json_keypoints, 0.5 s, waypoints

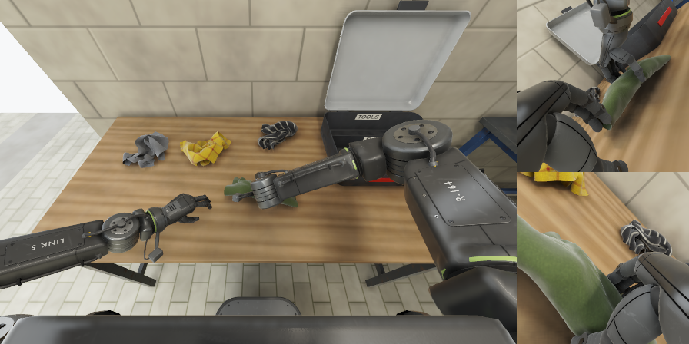R 476 -6 50, 6 0 -100, 100 2 6, 51, tips 17 9 105, 17 73 105, 3 72 105, -10 72 102, -23 66 92. L 385 171 77, 32 -35 -88, -59 65 -47, 40, tips 12 -13 104, 20 -65 105, 5 -65 105, -8 -34 56, -18 -33 50. Base. Head 0 52. Camera 129 2 602, 61 0 -79, 0 -100 0
{"right": {"points": [469.4, -6.2, 169.5, 440.6, -6.8, 47.7, 511.6, -5.5, 51.7], "thumb": [16.9, 8.5, 104.7], "index": [16.5, 72.5, 105.2], "middle": [3.1, 71.9, 105.4], "ring": [-10.4, 71.7, 102.3], "little": [-22.8, 65.7, 91.6]}, "left": {"points": [346.9, 213.1, 182.5, 367.0, 190.5, 62.5, 402.6, 151.5, 90.8], "thumb": [12.1, -12.9, 104.5], "index": [19.9, -65.2, 105.2], "middle": [5.4, -65.5, 105.5], "ring": [-8.2, -33.7, 55.8], "little": [-17.6, -33.1, 50.2]}, "base": [0.0, 0.0, 0.000], "head": [0.000, 0.907]}

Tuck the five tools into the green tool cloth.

{"right": {"points": [471.7, -6.4, 153.5, 450.1, -6.9, 32.1, 506.6, -5.9, 35.3], "thumb": [15.7, 43.5, 95.7], "index": [16.7, 52.5, 103.1], "middle": [3.1, 59.4, 102.9], "ring": [-10.9, 68.4, 102.0], "little": [-22.8, 64.0, 91.7]}, "left": {"points": [346.8, 213.1, 182.6, 367.0, 190.6, 62.7, 402.6, 151.5, 91.0], "thumb": [12.3, -13.4, 104.5], "index": [19.9, -65.1, 105.2], "middle": [5.3, -65.2, 105.4], "ring": [-8.3, -33.9, 54.9], "little": [-17.8, -33.1, 50.0]}}
